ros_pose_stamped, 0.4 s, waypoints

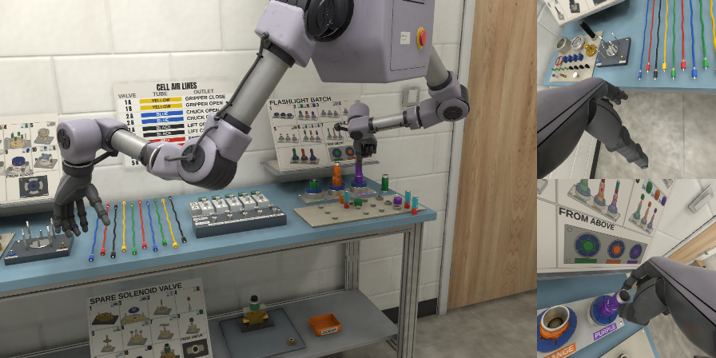R 290 -547 986, 1 1 -100, 19 -98 -1, 8, tips 13 31 124, 22 65 125, 5 43 69, -11 40 61, -27 38 56. L 491 451 1021, -37 -5 -93, -93 -7 37, 96, tips 15 12 123, 26 -105 124, 5 -106 125, -16 -106 122, -40 -102 103. Base. Camera -441 945 1402, 60 -75 -28, -79 -62 -3
right_pose: {position: {x: 0.2900, y: -0.5470, z: 0.9856}, orientation: {x: -0.996, y: -0.093, z: -0.004, w: 0.003}}
right_gripper: {position: 0.0082}
right_thumb: {thumb_x: 0.0130, thumb_y: 0.0308, thumb_z: 0.1235}
right_index: {index_x: 0.0220, index_y: 0.0646, index_z: 0.1249}
right_middle: {middle_x: 0.0050, middle_y: 0.0435, middle_z: 0.0692}
right_ring: {ring_x: -0.0114, ring_y: 0.0399, ring_z: 0.0612}
right_little: {little_x: -0.0271, little_y: 0.0375, little_z: 0.0556}
left_pose: {position: {x: 0.4914, y: 0.4507, z: 1.0212}, orientation: {x: 0.723, y: -0.665, z: -0.121, w: 0.144}}
left_gripper: {position: 0.0960}
left_thumb: {thumb_x: 0.0150, thumb_y: 0.0120, thumb_z: 0.1231}
left_index: {index_x: 0.0259, index_y: -0.1054, index_z: 0.1244}
left_middle: {middle_x: 0.0050, middle_y: -0.1062, middle_z: 0.1253}
left_ring: {ring_x: -0.0161, ring_y: -0.1063, ring_z: 0.1217}
left_little: {little_x: -0.0397, little_y: -0.1020, little_z: 0.1032}
base: {forward: 0.0000, left: 0.0000, turn_left: 0.000}

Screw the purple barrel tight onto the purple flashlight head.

right_pose: {position: {x: 0.2912, y: -0.5432, z: 0.9846}, orientation: {x: -0.972, y: 0.235, z: 0.000, w: 0.001}}
right_gripper: {position: 0.0000}
right_thumb: {thumb_x: 0.0158, thumb_y: 0.0395, thumb_z: 0.1209}
right_index: {index_x: 0.0210, index_y: 0.0555, index_z: 0.1228}
right_middle: {middle_x: 0.0050, middle_y: 0.0435, middle_z: 0.0648}
right_ring: {ring_x: -0.0114, ring_y: 0.0411, ring_z: 0.0572}
right_little: {little_x: -0.0271, little_y: 0.0386, little_z: 0.0532}
left_pose: {position: {x: 0.4916, y: 0.4510, z: 1.0214}, orientation: {x: 0.722, y: -0.666, z: -0.120, w: 0.142}}
base: {forward: 0.0000, left: 0.0001, turn_left: 0.000}
